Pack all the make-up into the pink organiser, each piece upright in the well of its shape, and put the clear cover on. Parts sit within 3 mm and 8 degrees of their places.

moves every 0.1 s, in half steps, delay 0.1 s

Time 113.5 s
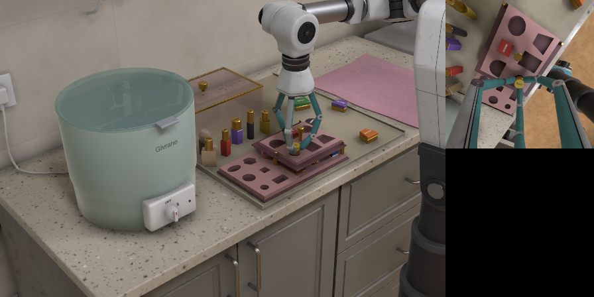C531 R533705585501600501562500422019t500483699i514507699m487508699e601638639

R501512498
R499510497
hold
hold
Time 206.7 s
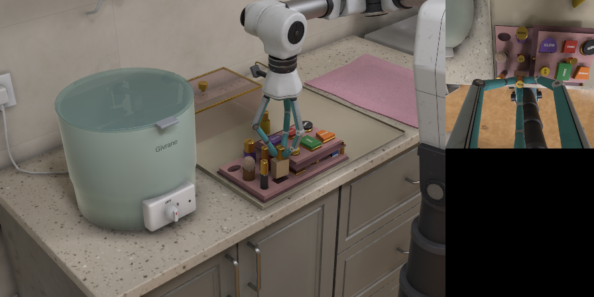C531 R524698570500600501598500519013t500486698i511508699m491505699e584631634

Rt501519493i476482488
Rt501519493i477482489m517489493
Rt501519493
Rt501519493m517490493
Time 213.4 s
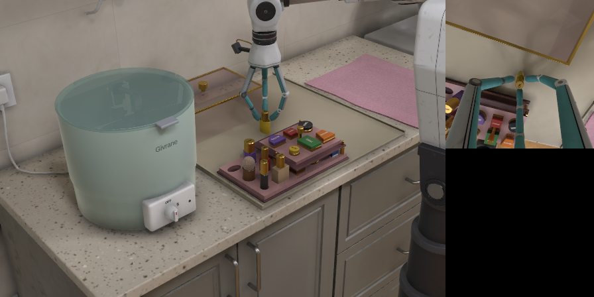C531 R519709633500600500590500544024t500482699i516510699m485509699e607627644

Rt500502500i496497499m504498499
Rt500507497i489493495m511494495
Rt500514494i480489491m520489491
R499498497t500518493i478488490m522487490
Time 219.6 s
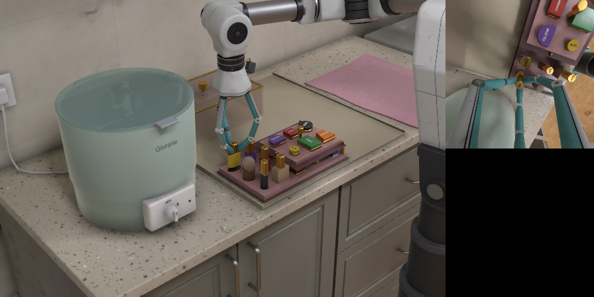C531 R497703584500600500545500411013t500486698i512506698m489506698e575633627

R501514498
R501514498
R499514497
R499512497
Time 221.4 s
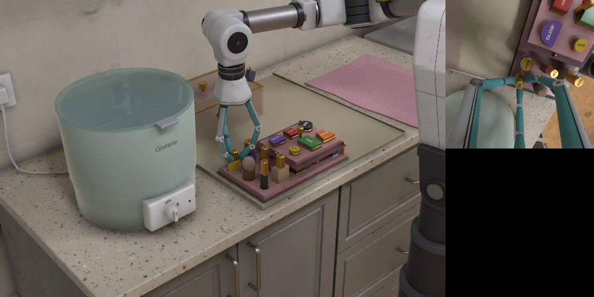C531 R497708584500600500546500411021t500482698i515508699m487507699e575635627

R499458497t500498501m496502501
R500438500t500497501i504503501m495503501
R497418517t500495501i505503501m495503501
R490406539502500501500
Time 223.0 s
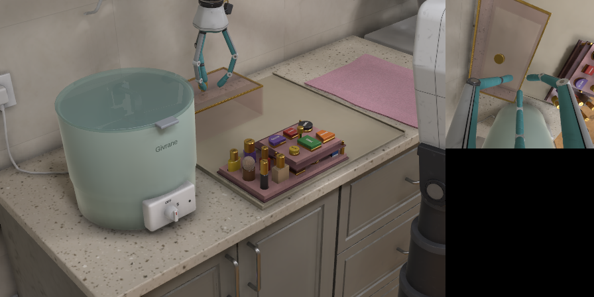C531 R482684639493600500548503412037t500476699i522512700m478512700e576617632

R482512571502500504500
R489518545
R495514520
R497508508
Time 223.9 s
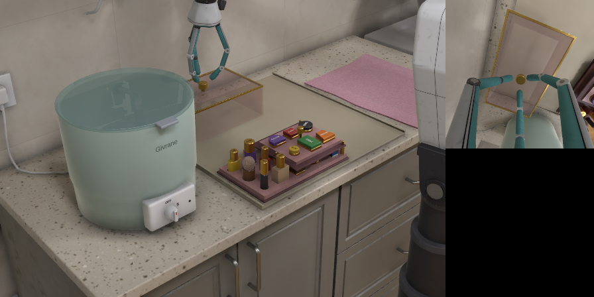C531 R479687652491600500548505412037t500476699i522512700m478512700e573617630

R503520495500502500500
R502524497
R500524496
R499520497
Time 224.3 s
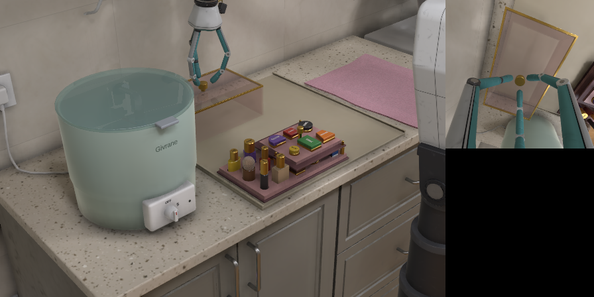C531 R479691651491600500547504412037t500476699i522512700m478512700e573619630

R499512497
hold
hold
Rt500502500i497499500m503498500
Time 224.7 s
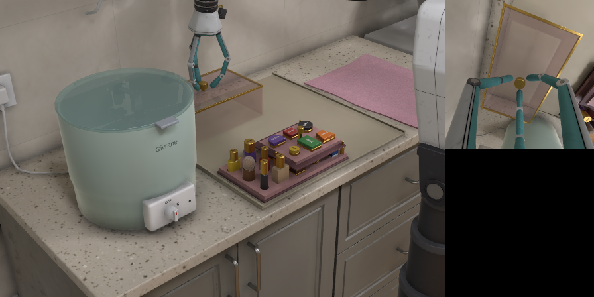C531 R479693652491600500547504412037t500476699i522512700m478512700e573620630

Rt500508500i493496500m508495500
Rt500503500i496498499m504498499
Rt500513496i484490494m517491494
Rt500503500i497498500m501500500
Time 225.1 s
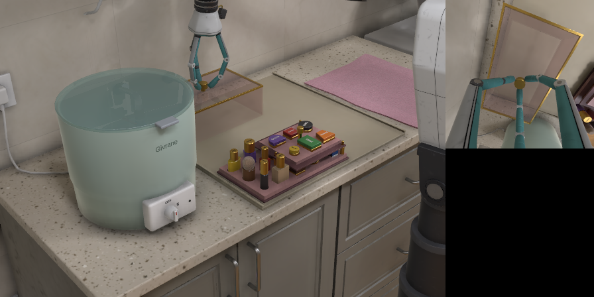C531 R479693651491600500547504412023t500482699i515509698m484509699e573620630

Rt500500501i499500500m502499499
R502496497t500512496i484491494m517490493
Rt500524490i469482485m533481484
Rt500530486i462478479m540478479
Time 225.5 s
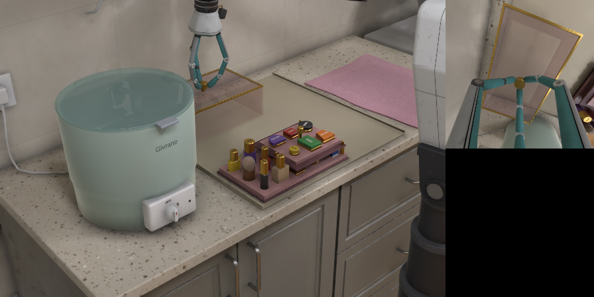C531 R479693652491600500547504412020t500484698i514508698m485508699e573620630

Rt500529487
Rt500528488i463479480
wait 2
R503482495
R505466492
R518448476
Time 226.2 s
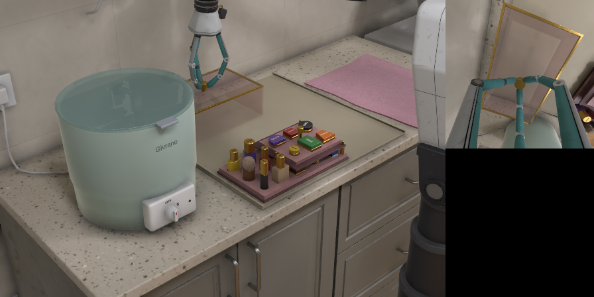C531 R479692651491600500547504412019t500485697i514508698m485508698e573619630

R531432458
R549420436
R563414421
R569414411
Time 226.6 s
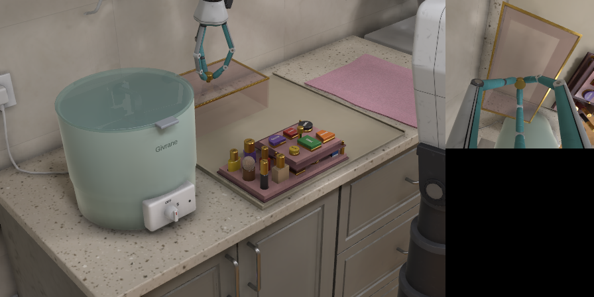C531 R485681644491600501547505412019t500485697i514508698m485508698e581616636

R575418405
R578428400
R582440395t500527489i462479480m540479479
R584458392
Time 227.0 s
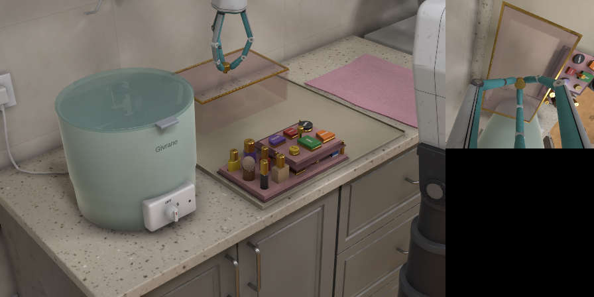C531 R497670629490600501547506412019t500485697i514509698m486508698e591614641

R586470388
R587482387
R590490386
R587494390
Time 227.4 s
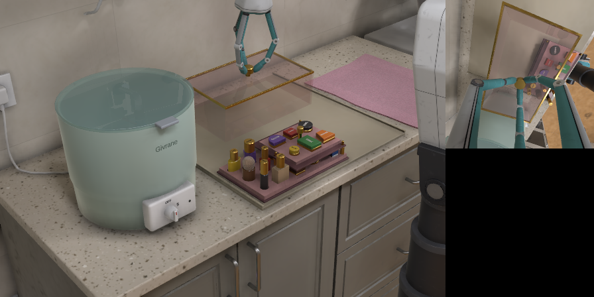C531 R511667611490600501547506412019t500486697i514509698m486509698e598615643

R582496395
R570496410
R559496424
R543496442i461480480
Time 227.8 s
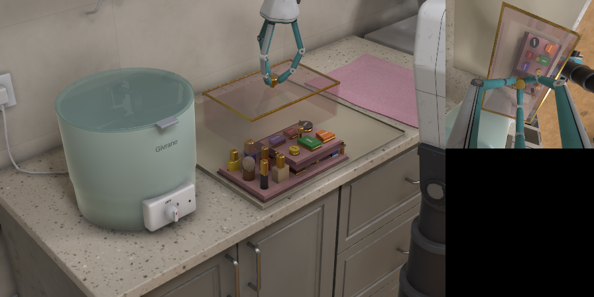C531 R523667596490600501547505412019t500486697i514509698m486509698e600616644

R531496458e508498503
R519496474e508494503
R510494485498500499500e508494503
Re508498503
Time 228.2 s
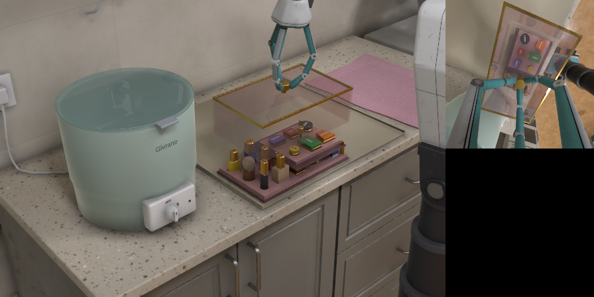C531 R527667591491600500547505412019t500486697i514509698m485509698e601616644

hold
hold
hold
Rt500526489i461480479m541479478
hold
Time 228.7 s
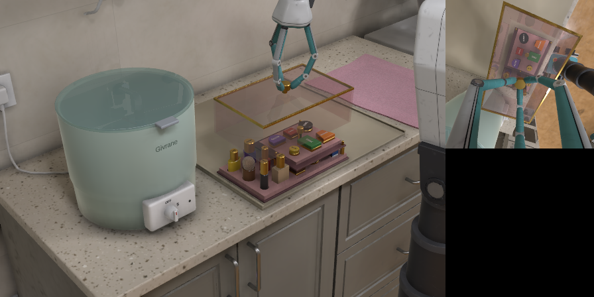C531 R527667591491600500547504412019t500486697i514509698m485509698e601616644

hold
R499498497499500497500
R498502499498498496500
R498504499496498495500
R498506499495498497500
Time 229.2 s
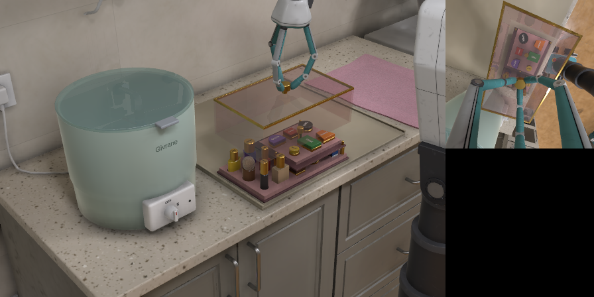C531 R527668591493600499547502412019t500486697i514509698m486509698e600616644

R498514499t500525490m541480478
R499526497498500499500
R499538497
R500544496
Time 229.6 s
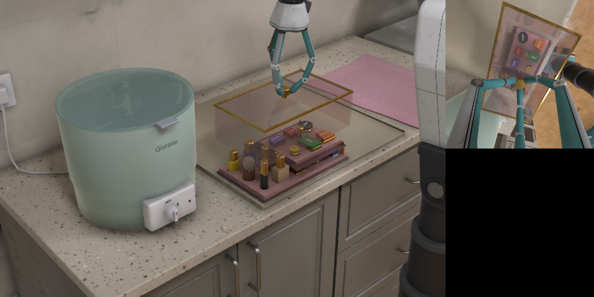C531 R527672591494600497548500412019t500486697i514509698m486509698e601619644

R500544496
R500538496
R500524496
hold
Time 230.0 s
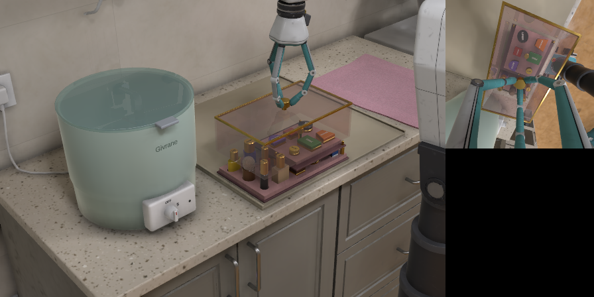C531 R527679591494600497548500412019t500486697i514509698m486509698e602622643

R499500497
hold
hold
hold
hold
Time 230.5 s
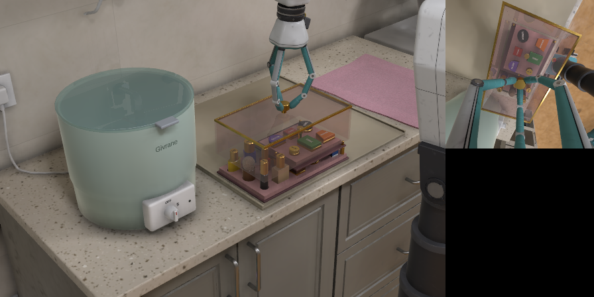C531 R527679591494600497548500412019t500486697i514509698m486509698e602622643

Rt500525491i460480479m542480478
hold
hold
R501496498498500499500
R501500503496502500500
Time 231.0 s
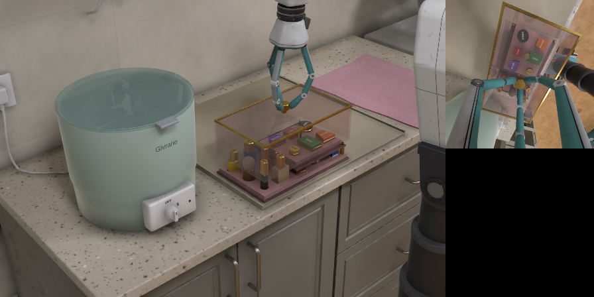C531 R527679591494600497548500412019t500486698i514509698m486509698e602622643

R502502508491502499500
R501506510491502499500
R501506506
R500508500
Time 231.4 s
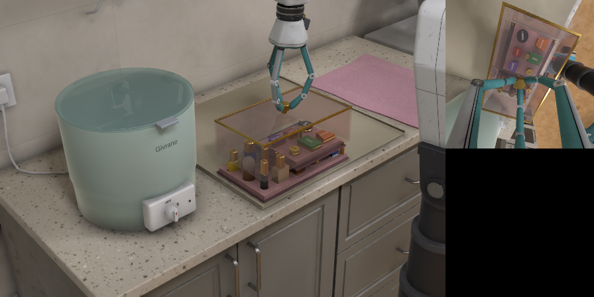C531 R527681592495600493547496412019t500486698i514509698m486509698e605624644

R499508497i459481479
R499510497
R501510498
R502510497
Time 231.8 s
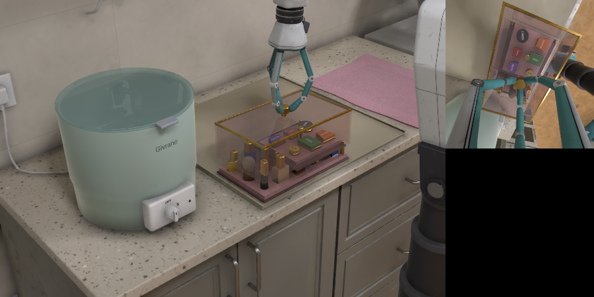C531 R527683593494600492547495412019t500486698i514509698m486509698e605625644

R500510496
R500510496
R500508496
R499508497
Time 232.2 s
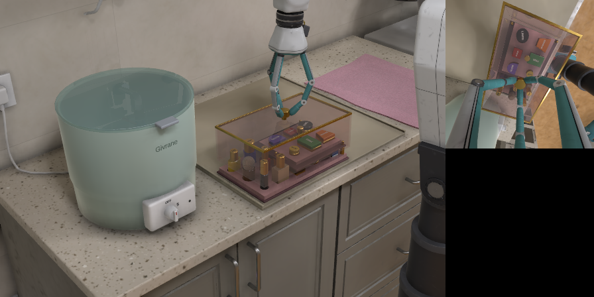C531 R527685593495600492547496412019t500486698i514509698m486509698e606626644

R499508497
R499510497
R502510497
R502508497
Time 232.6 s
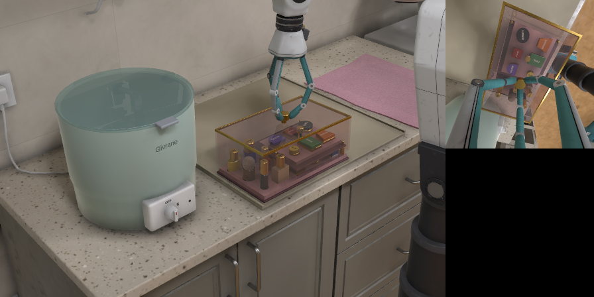C531 R527687593495600492547495412019t500486698i514509698m486509699e606627643

R502504497
R500502496t500524491i459481478m543481477
R500500493
R499498490
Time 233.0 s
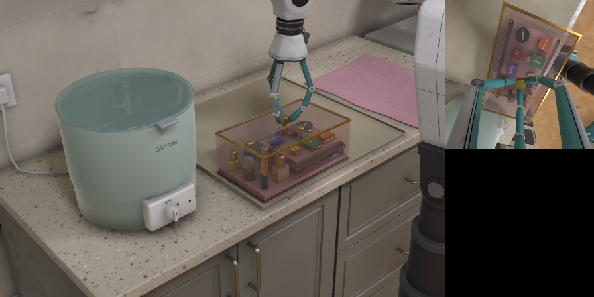C531 R527689592494600492547496412019t500486698i514509698m486509698e606628643

R499498490
R500500493
R501502494
R501502494503500499500
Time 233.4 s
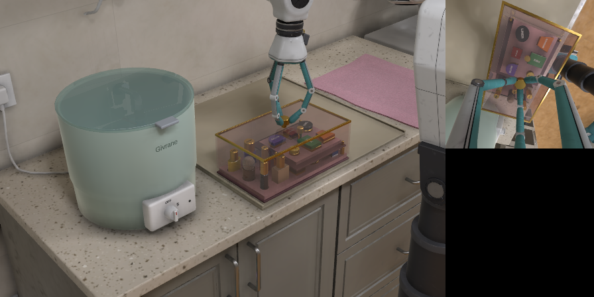C531 R527690592494600492547496412019t500486697i514509698m486509698e606628643

R501504494504500500500
R501504491507500500500
R501506491507500500500
R501504494
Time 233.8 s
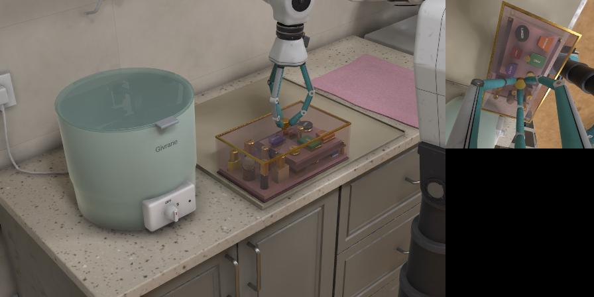C531 R527691591494600495547498412019t500486697i514509698m486509698e604628643

R500502496
hold
Rt500523492m542481478
hold
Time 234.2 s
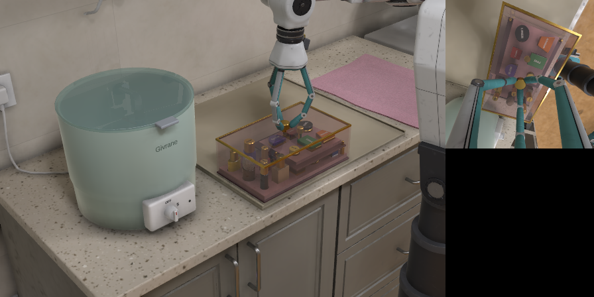C531 R527692591495600496547499412019t500486698i514509698m486509698e604629642

hold
R500498496502500501500t500513496i476489490m525489490
Rt500501499i498499499m503499499
Rt500499500i501500500m499500500
Rt500499500i501501500m499501500
Rt500499500i501501500m499501500
Rt500498500i501501500m498501500
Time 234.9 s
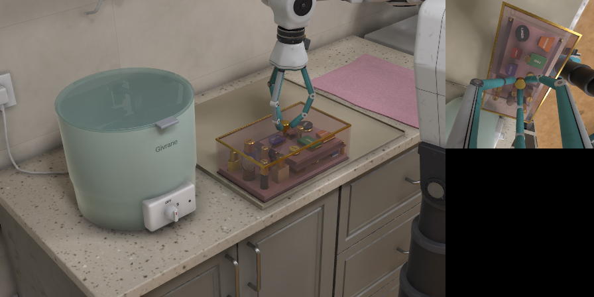C531 R527692591494600497547500412025t500483698i517511699m483511699e604629642

Rt500494500i504502500m496502500
Rt500493501m496502500
Ri504501500m497501500
Ri502500501
Rt500499501
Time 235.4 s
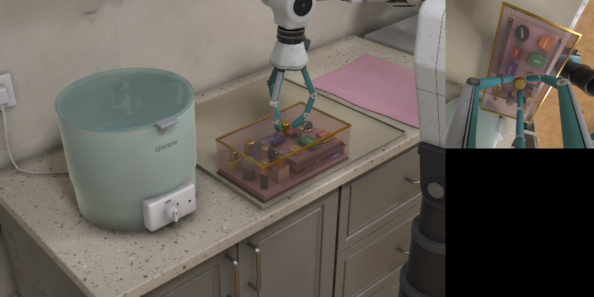C531 R527692591494600497547500412037t500475700i522512700m479512699e604629642

hold
Rm499500500
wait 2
R501490498t500495500i504503500m496502501
R501480498t500490500i509505500m491505501
R499462497t500485500i513508500m487508500
R501446498t500485500i514508500m487508500
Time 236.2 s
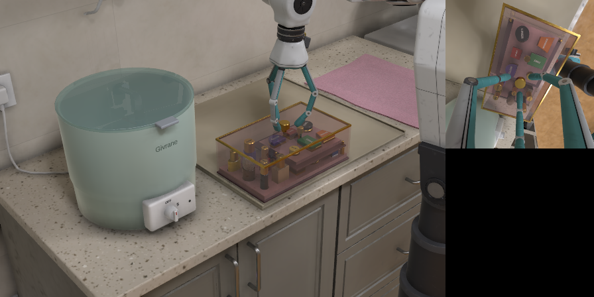C531 R527690591494600497547500412058t500464700i530517700m470517700e604628643

R510428506i509505500
R524416522
R545426542m498501500
R562442560e586462525
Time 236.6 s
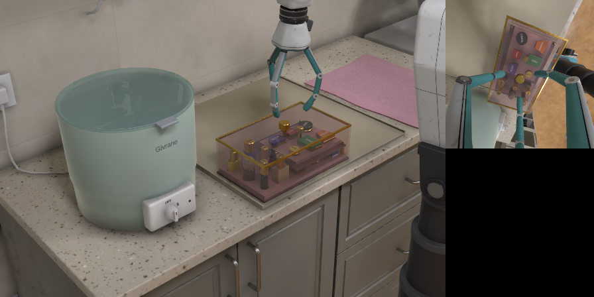C531 R530678594494600497547500412077t500455700i539522700m461522700e607622645

R569462564
R564472561
R550480545
R534486533
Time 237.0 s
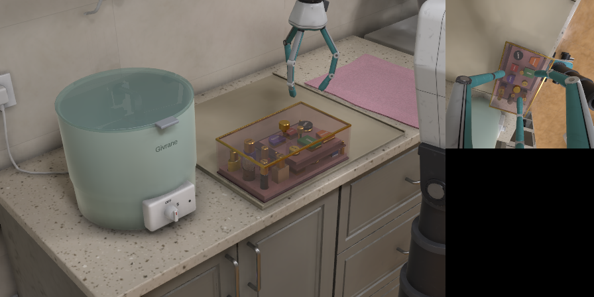C531 R541673605494600497547500412078t500455700i539522700m461523700e621618648

R520492517
hold
hold
hold
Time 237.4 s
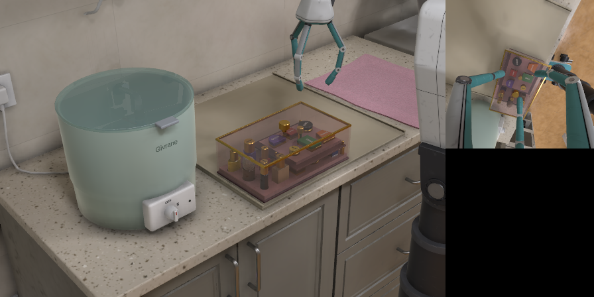C531 R543672607494600497547500412078t500455700i539522700m461523700e624617648

hold
hold
hold
hold
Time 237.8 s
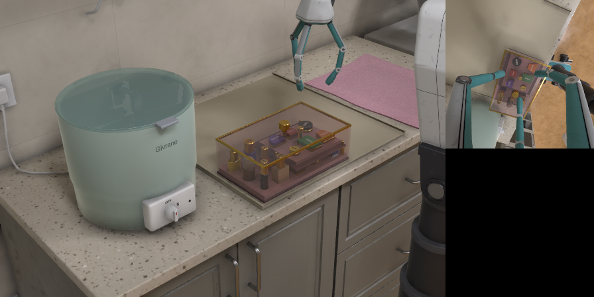C531 R543672607494600497547500412078t500455700i539522700m461523700e624617648

hold
hold
hold
hold
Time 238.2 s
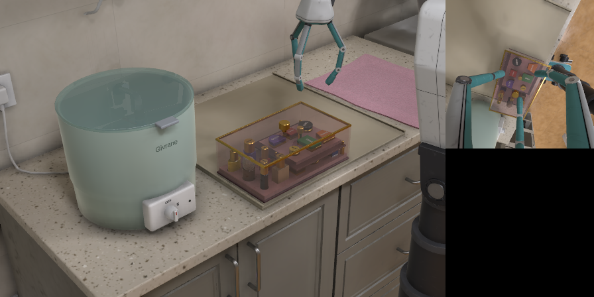C531 R543672607494600497547500412078t500455700i539522700m461523700e624617648

done
